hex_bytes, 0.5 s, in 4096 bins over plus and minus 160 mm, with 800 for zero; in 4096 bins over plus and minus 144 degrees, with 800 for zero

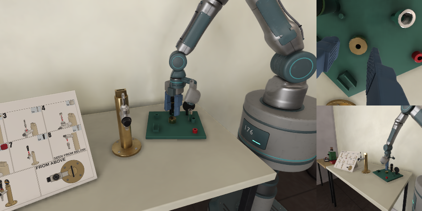R 78 423 799, -1 100 -1, 66 0 -75, 48. Base. Camera 497, -1 43 90, 100 2 0

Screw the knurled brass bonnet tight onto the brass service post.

7FF7E09E480380080082A800800800
